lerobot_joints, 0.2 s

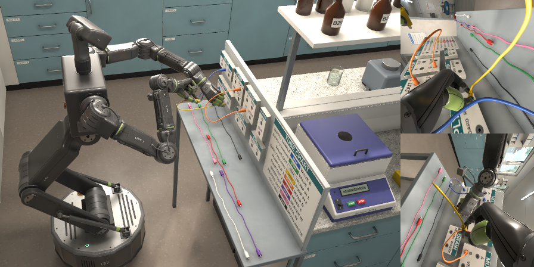R joints 56 20 -37 130 24 -104 -26, 492 -98 220, 71 -37 -60, 46 89 -1, 2, tips 15 35 124, 16 58 125, 7 45 63, -10 42 56, -22 42 50. L joints 83 23 -86 79 69 -31 -46, 657 -21 115, 77 -4 -63, 5 100 0, 2, tips 16 -35 124, 16 -59 125, 7 -45 63, -10 -43 56, -22 -41 51. Torso joints 370. Base. Camera -15 -1573 1373, 26 71 -66, 96 -29 7
{"right_j1.pos": 55.7, "right_j2.pos": 19.7, "right_j3.pos": -36.8, "right_j4.pos": 129.8, "right_j5.pos": 24.3, "right_j6.pos": -103.5, "right_j7.pos": -25.7, "right_grip.pos": 2, "right_thumb_x.pos": 14.9, "right_thumb_y.pos": 34.6, "right_thumb_z.pos": 124.3, "right_index_x.pos": 16.0, "right_index_y.pos": 57.7, "right_index_z.pos": 125.2, "right_middle_x.pos": 6.8, "right_middle_y.pos": 45.3, "right_middle_z.pos": 63.0, "right_ring_x.pos": -10.4, "right_ring_y.pos": 42.4, "right_ring_z.pos": 55.7, "right_little_x.pos": -22.0, "right_little_y.pos": 41.8, "right_little_z.pos": 50.5, "left_j1.pos": 83.4, "left_j2.pos": 22.6, "left_j3.pos": -86.4, "left_j4.pos": 78.9, "left_j5.pos": 68.7, "left_j6.pos": -31.4, "left_j7.pos": -46.2, "left_grip.pos": 2, "left_thumb_x.pos": 15.8, "left_thumb_y.pos": -35.1, "left_thumb_z.pos": 124.4, "left_index_x.pos": 15.7, "left_index_y.pos": -58.6, "left_index_z.pos": 125.4, "left_middle_x.pos": 6.8, "left_middle_y.pos": -44.7, "left_middle_z.pos": 62.5, "left_ring_x.pos": -9.9, "left_ring_y.pos": -43.1, "left_ring_z.pos": 55.9, "left_little_x.pos": -21.8, "left_little_y.pos": -41.5, "left_little_z.pos": 50.9, "t1.pos": 369.9, "forward.pos": 0.0, "left.pos": 0.0, "turn_left.pos": 0.0}

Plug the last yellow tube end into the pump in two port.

{"right_j1.pos": 55.8, "right_j2.pos": 19.7, "right_j3.pos": -36.7, "right_j4.pos": 129.7, "right_j5.pos": 24.3, "right_j6.pos": -103.6, "right_j7.pos": -25.7, "right_grip.pos": 0, "right_thumb_x.pos": 16.8, "right_thumb_y.pos": 47.7, "right_thumb_z.pos": 120.1, "right_index_x.pos": 18.0, "right_index_y.pos": 45.2, "right_index_z.pos": 121.4, "right_middle_x.pos": 6.8, "right_middle_y.pos": 44.8, "right_middle_z.pos": 63.2, "right_ring_x.pos": -10.7, "right_ring_y.pos": 42.6, "right_ring_z.pos": 55.5, "right_little_x.pos": -21.5, "right_little_y.pos": 41.4, "right_little_z.pos": 50.7, "left_j1.pos": 77.2, "left_j2.pos": 21.6, "left_j3.pos": -76.3, "left_j4.pos": 79.1, "left_j5.pos": 64.7, "left_j6.pos": -37.3, "left_j7.pos": -50.3, "left_grip.pos": 0, "left_thumb_x.pos": 16.4, "left_thumb_y.pos": -46.7, "left_thumb_z.pos": 119.9, "left_index_x.pos": 17.1, "left_index_y.pos": -46.5, "left_index_z.pos": 121.4, "left_middle_x.pos": 6.7, "left_middle_y.pos": -44.7, "left_middle_z.pos": 62.9, "left_ring_x.pos": -10.3, "left_ring_y.pos": -42.6, "left_ring_z.pos": 55.9, "left_little_x.pos": -21.4, "left_little_y.pos": -41.5, "left_little_z.pos": 50.9, "t1.pos": 369.6, "forward.pos": 0.0, "left.pos": 0.0, "turn_left.pos": 0.0}
